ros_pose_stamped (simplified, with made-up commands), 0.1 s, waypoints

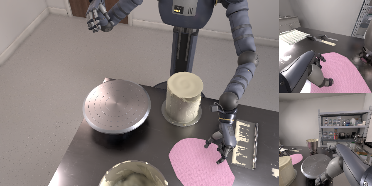R 416 -315 340, 40 63 -67, 91 -18 38, 96, tips 15 -12 123, 21 106 124, 4 106 125, -13 107 122, -28 104 102. L 780 259 69, 40 -41 -82, -72 -70 0, 43, tips 15 -7 125, 15 -87 126, 6 -44 74, -10 -40 66, -22 -39 60. Camera 1335 148 1034, -62 -21 -76, -29 96 -3
right_pose: {position: {x: 0.4164, y: -0.3153, z: 0.3397}, orientation: {x: -0.659, y: -0.631, z: -0.397, w: 0.095}}
right_gripper: {position: 0.0960}
right_thumb: {thumb_x: 0.0149, thumb_y: -0.0120, thumb_z: 0.1231}
right_index: {index_x: 0.0211, index_y: 0.1056, index_z: 0.1243}
right_middle: {middle_x: 0.0039, middle_y: 0.1063, middle_z: 0.1253}
right_ring: {ring_x: -0.0126, ring_y: 0.1067, ring_z: 0.1216}
right_little: {little_x: -0.0282, little_y: 0.1043, little_z: 0.1022}
left_pose: {position: {x: 0.7797, y: 0.2592, z: 0.0685}, orientation: {x: 0.878, y: -0.371, z: 0.278, w: 0.118}}
left_gripper: {position: 0.0431}
left_thumb: {thumb_x: 0.0146, thumb_y: -0.0070, thumb_z: 0.1248}
left_index: {index_x: 0.0150, index_y: -0.0865, index_z: 0.1258}
left_middle: {middle_x: 0.0060, middle_y: -0.0437, middle_z: 0.0741}
left_ring: {ring_x: -0.0101, ring_y: -0.0400, ring_z: 0.0660}
left_little: {little_x: -0.0215, little_y: -0.0391, little_z: 0.0597}

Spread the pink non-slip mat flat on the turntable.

right_pose: {position: {x: 0.4157, y: -0.3148, z: 0.3402}, orientation: {x: -0.659, y: -0.631, z: -0.397, w: 0.095}}
left_pose: {position: {x: 0.7836, y: 0.2602, z: 0.0645}, orientation: {x: 0.879, y: -0.368, z: 0.279, w: 0.117}}
left_gripper: {position: 0.0429}
left_thumb: {thumb_x: 0.0146, thumb_y: -0.0071, thumb_z: 0.1248}
left_index: {index_x: 0.0149, index_y: -0.0867, index_z: 0.1258}
left_middle: {middle_x: 0.0062, middle_y: -0.0437, middle_z: 0.0748}
left_ring: {ring_x: -0.0107, ring_y: -0.0400, ring_z: 0.0657}
left_little: {little_x: -0.0215, little_y: -0.0391, little_z: 0.0594}
